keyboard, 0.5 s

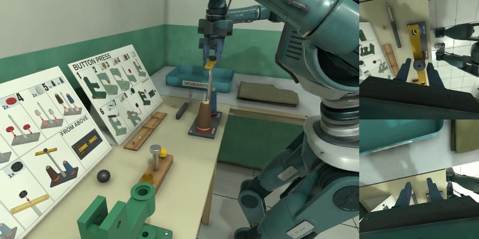R 155 265 1133, 0 100 0, 96 0 -28, 39. L 124 169 848, 0 100 0, 78 0 -62, 40. Base. Camera 445, 1 45 89, 100 -3 0

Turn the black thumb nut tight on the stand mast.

L> f1 q5 x40
